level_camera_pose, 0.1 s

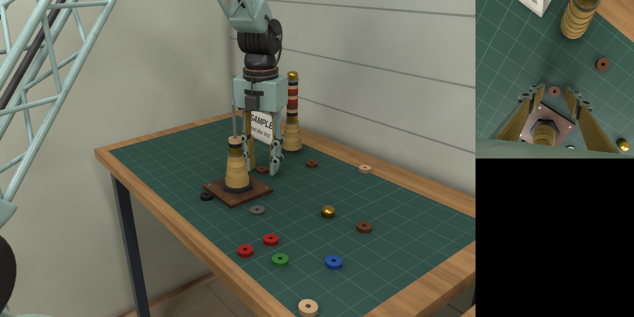R 43 517 1079, -1 100 0, 88 0 -47, 57. Camera 1343, -2 42 91, 100 4 0
R511629520499600500588500453057

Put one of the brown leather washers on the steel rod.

R511629520500600499588500453019
